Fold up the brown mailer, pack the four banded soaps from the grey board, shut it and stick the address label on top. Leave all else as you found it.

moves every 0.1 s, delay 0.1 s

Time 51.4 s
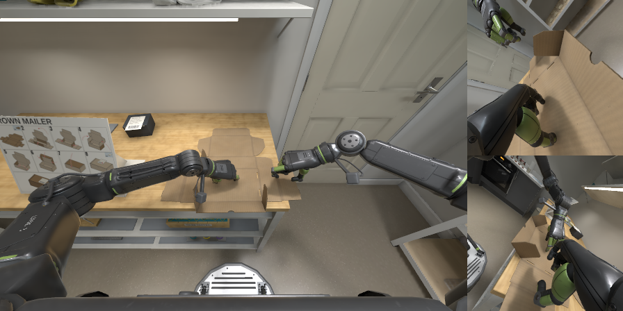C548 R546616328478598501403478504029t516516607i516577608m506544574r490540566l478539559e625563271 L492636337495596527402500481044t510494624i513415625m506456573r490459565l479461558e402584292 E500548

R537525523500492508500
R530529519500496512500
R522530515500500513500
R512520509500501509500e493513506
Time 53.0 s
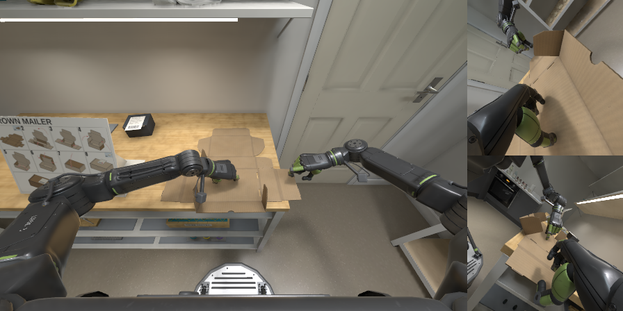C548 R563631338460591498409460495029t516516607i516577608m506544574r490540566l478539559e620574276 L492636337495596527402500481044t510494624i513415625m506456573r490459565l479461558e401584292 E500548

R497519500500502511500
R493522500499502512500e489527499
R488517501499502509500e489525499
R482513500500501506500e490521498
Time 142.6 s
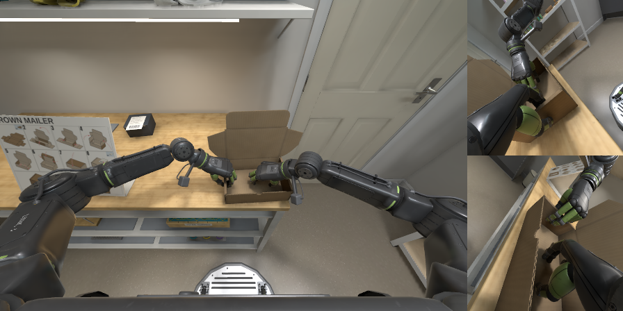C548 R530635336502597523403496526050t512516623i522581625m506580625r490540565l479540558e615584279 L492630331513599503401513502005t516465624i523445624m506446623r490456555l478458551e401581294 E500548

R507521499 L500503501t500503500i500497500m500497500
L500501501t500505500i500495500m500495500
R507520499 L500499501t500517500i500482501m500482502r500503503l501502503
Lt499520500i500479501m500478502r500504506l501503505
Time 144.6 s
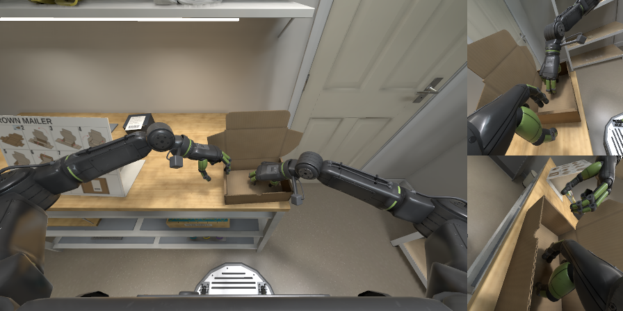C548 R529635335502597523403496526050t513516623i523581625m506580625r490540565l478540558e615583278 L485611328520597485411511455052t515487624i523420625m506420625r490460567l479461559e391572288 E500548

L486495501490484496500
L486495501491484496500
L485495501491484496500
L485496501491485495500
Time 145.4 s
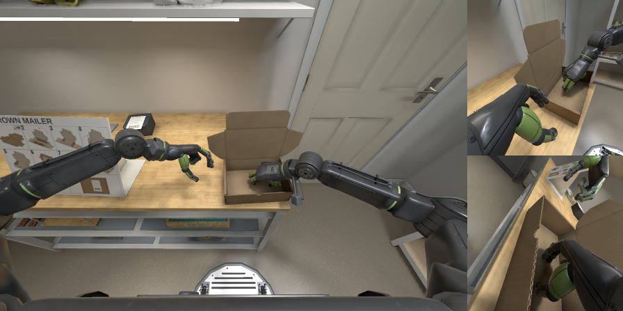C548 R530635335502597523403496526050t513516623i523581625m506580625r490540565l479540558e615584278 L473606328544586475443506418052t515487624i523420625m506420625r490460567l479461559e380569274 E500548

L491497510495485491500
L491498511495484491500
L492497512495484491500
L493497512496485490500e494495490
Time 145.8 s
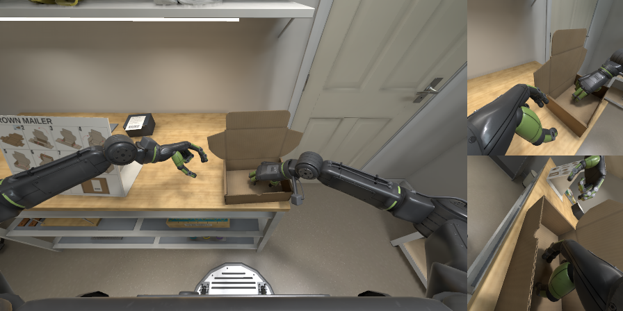C548 R530635335502597523403496526050t513516623i523581625m506580625r490540565l479540558e615584278 L470604332560578481465505407052t515487624i523420625m506420625r490460567l479461559e376569268 E500548

L493497511496485490500
L492497511496485490500
L493498512495485490500
L494498516496486491500
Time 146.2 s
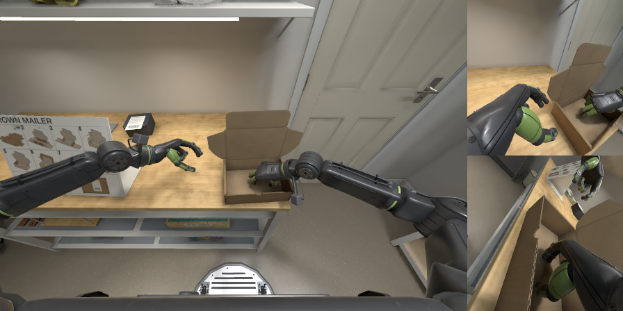C548 R530635335502597523403496526050t513516623i523581625m506580625r490540565l478540558e615583278 L466602336574567493487503401052t515487624i523420625m506420625r490460567l479461559e374567264 E500548

L496499523497487492500
L499501533498489493500
L501503543498492494500
L506504547499495496500
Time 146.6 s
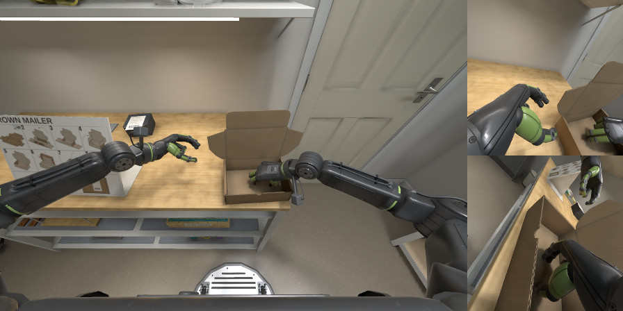C548 R530635335502597523403496526050t513516623i523581625m506580625r490540565l478540558e615583278 L465602348582557504505500400052t515487624i523420625m506420625r490460567l479461559e375570265 E500548

L513505544500497498500
L522506533
L531506522500499500500
L528504512
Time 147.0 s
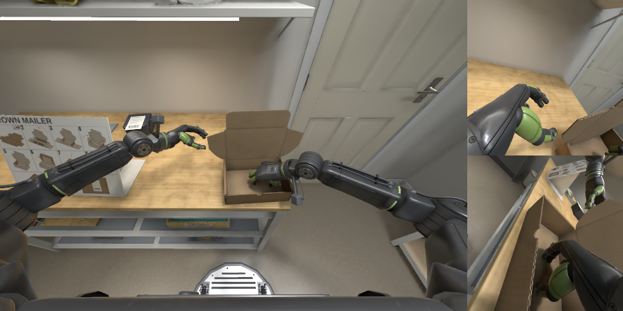C548 R530635334502597523403496526050t513516623i523581625m506580625r490540565l479540558e615583278 L472604364584555507509499400052t515487624i523420625m506420625r490460567l479461559e384576277 E500548

L515502505
hold
hold
hold
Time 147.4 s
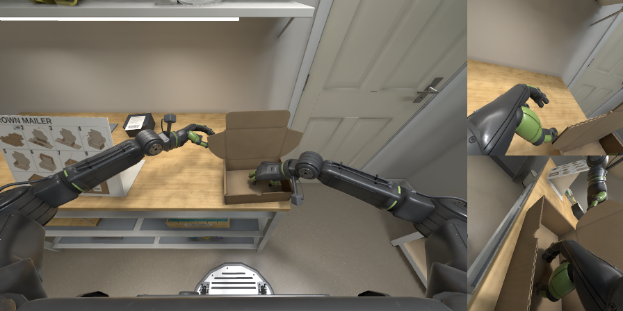C548 R529635334502597523403496526050t513516623i523581625m506580625r490540565l479540558e615583278 L477604365583555507509499400052t515487624i523420625m506420625r490460567l479461559e389579282 E500548

hold
L501501502
L501502502
hold
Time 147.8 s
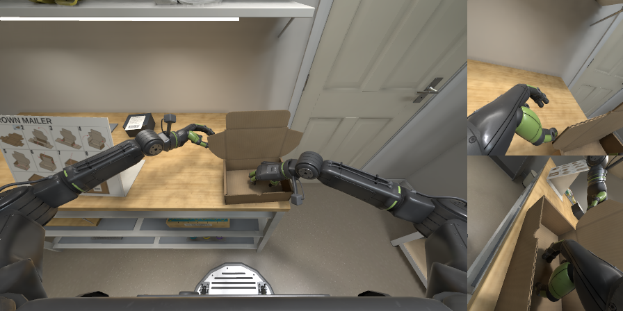C548 R529635335502597523403496526050t513516623i523581625m506580625r490540565l479540558e615583278 L477604365583555507509499400052t515487624i523420625m506420625r490460567l479461559e389579282 E500548

hold
hold
L501500490
L503499478e491501487
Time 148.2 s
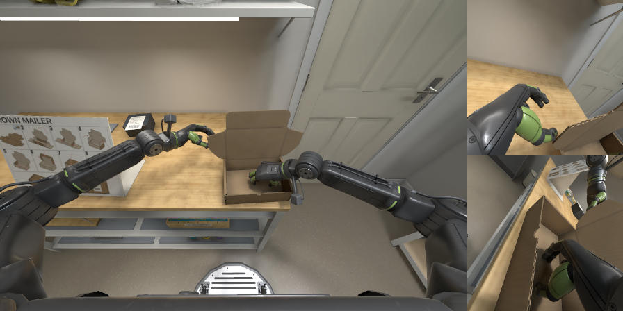C548 R529635334502597523403496526050t513516623i523581625m506580625r490540565l479540558e615583278 L477605365583555507509499400052t515487624i523420625m506420625r490460567l479461559e389579282 E500548

L508500473e492503487
L514500474
L521501478
L527501484t502503500
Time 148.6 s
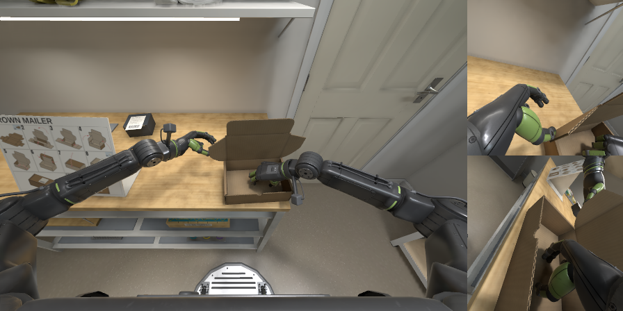C548 R530635335502597523403496526050t513515623i523581625m506580625r490540565l478540558e615583278 L481605354583555507509499400049t513484624i523420625m506420625r490460567l479461559e386581277 E500548

L530501491
L531501497t503505500
L530501504t504505500
L526502509
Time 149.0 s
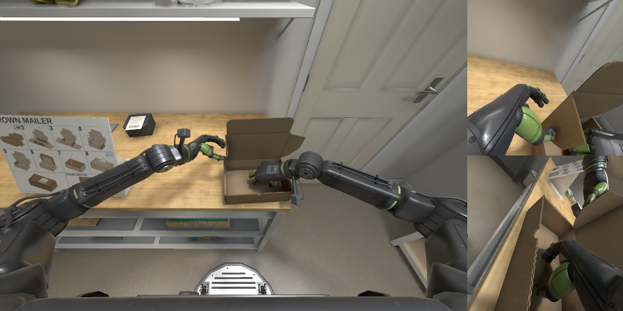C548 R530635335502597523403496526050t513516623i523581625m506580625r490540565l478540558e615583278 L492605350583555507509499400051t513486624i523420625m506420625r490460567l479461559e391588279 E500548

L517502508t504502501
hold
hold
Lt502499500
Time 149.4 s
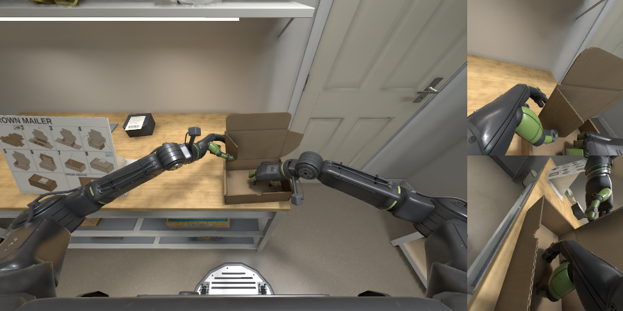C548 R529635335502597523403496526050t513516623i523581625m506580625r490540565l479540558e615583278 L497605352583555507509499400055t516490625i523420625m506420625r490460567l479461559e396591283 E500548

L502500502t500501500i500505500m500505500
L503500503t499500500
L504501504500499501500i500505500m500505500
L505501505i500505500m500505500
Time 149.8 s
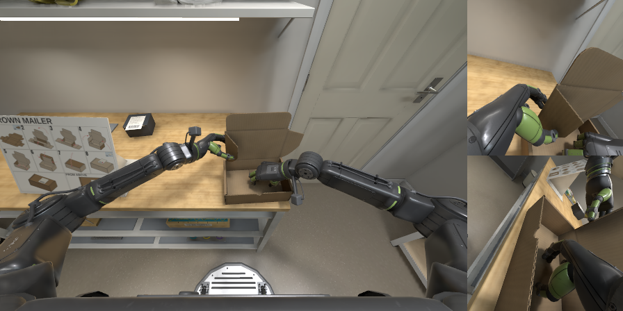C548 R530635335502597523403496526050t513516623i523581625m506580625r490540565l479540558e615583278 L497605352583555507509499400051t515490625i523424625m506424625r490460567l479461559e397591283 E500548

L506501505m500504500
L505502505i500504500m500505500
L505502504500500501500i500504500m500505500
L505501504i500504500m500504500
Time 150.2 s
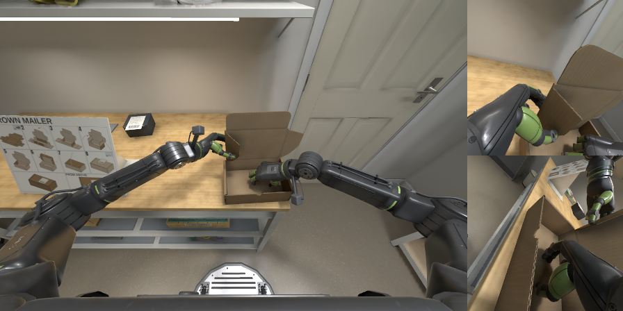C548 R529635335502597523403496526050t513516623i523581625m506580625r490540565l478540558e615583278 L499605354583556508510499400046t514491625i523429625m506430625r490460567l479461559e399591284 E500548

L505501504500499501500i500504500m500505500
L505502504i500504500m500504500
L505502505i500504500m500505500e503498504
L505501505500500501500i500504500m500505500e503497505
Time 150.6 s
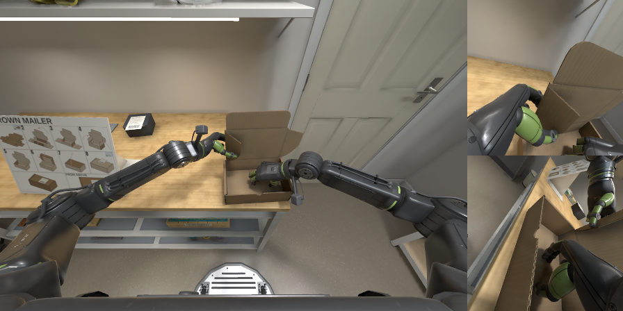C548 R529635335502597523403496526050t513516623i523581625m506580625r490540565l478540558e615584278 L500606355582556508510500401041t514491625i523434625m506436625r490460567l479461559e400592285 E500548

L504501505i500504500m500505500
L503501503i500505500m500505500
Li500505500m500505500
Li500505500m500505500
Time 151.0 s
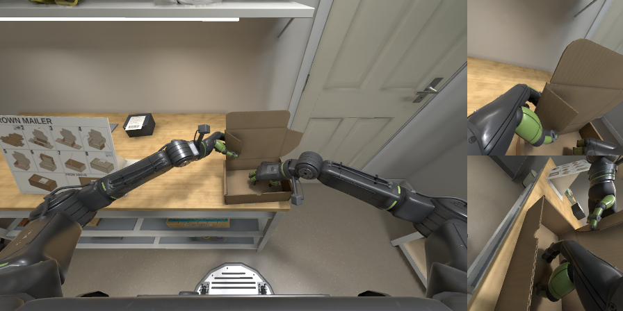C548 R529635335502597523403496526050t513516623i523581625m506580625r490540565l479540558e615584278 L501606355582557508510500400035t514491625i524440625m506442625r490460567l479461559e401591287 E500548

Li500505500m500505500
Li500505500m500505500
Li500505500
Lt501493500i500501500m500500499r500500499
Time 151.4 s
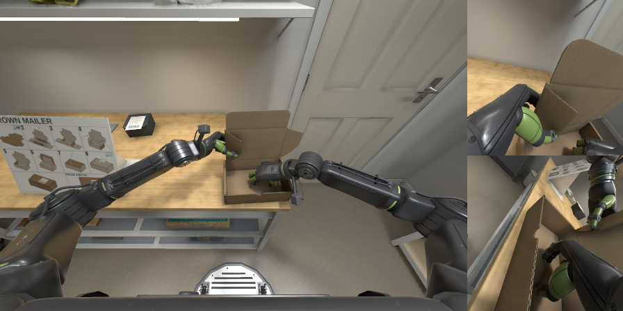C548 R529635335502597523403496526050t513516623i523581625m506580625r490540565l478540558e615584278 L501606355582557508510500400029t514491625i524446626m506448625r490460567l479461559e401591287 E500548

Lt501487499i499502498m500502498r500500498l500500499
Lr500500497l500499498
Lt501488499i499504499m500505499r500500497l500500497
Lt501490499i500505499m499507498r500500497l501500497
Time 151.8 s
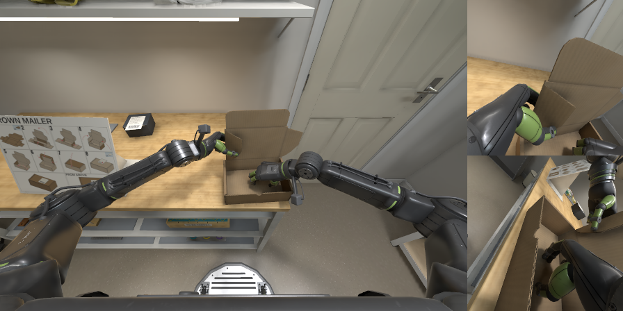C548 R529635335502597523403496526050t513516623i523581625m506580625r490540565l478540558e615584278 L501606355582557508510500400019t515483624i523448624m506449624r490460565l479461558e401591287 E500548

Lt500491499i499506499m499507498r500500497l501499498
Lt500490498i499507498m499508497r500500497l501499498
Lt500490498i499506499m500508497r500500497l500499498
Lt500491499i499505499l500500498
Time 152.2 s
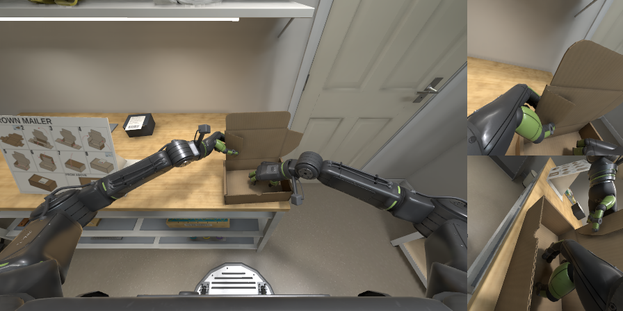C548 R529635334502597523403496526050t513516623i523581625m506580625r490540565l479540558e615583278 L501606356582557508510500401007t515476623i523454624m506454624r490460561l479460555e401591287 E500548

Lt500491499i499504499m499506498r500499497l500500498
Lt500490498i499504498l500499498
Lt500489498m498506497r500499498
Lr500499498l500499499
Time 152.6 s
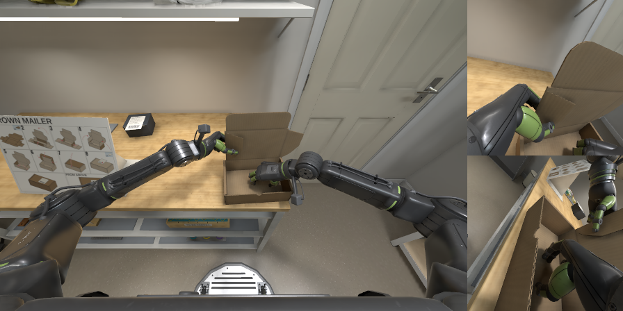C548 R529635334502597523403496526050t513516623i523581625m506580625r490540565l478540558e615583278 L501606356582557508510500401005t515475624i523455624m506455625r490459558l478459552e401591287 E500548

Lt500490499i499503499r500499499
L496501500t500496499i499502499m501503498
L490500498t500501500i500499500m501500500r500501501
L485500497t500503499i501495501m500498500
